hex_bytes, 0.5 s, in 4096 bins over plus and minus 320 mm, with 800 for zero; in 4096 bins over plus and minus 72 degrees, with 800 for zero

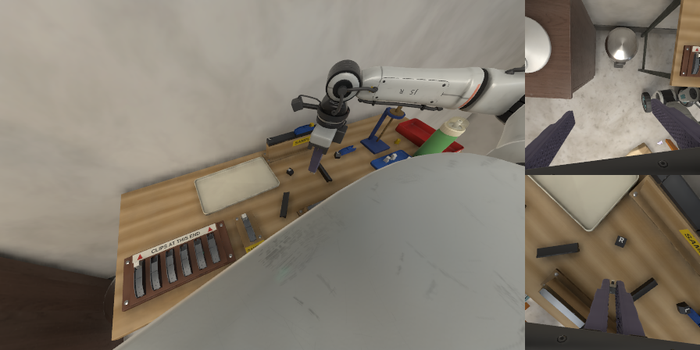R 163 419 363, 1 100 0, 48 -1 88, 11. L -549 187 -151, 0 100 0, 82 0 57, 128. Base. Head -35 52. Camera 1312, 0 79 61, 100 0 0

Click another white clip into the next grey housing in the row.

A285617FC8027FF915FFF800800800800800800000800800800800800
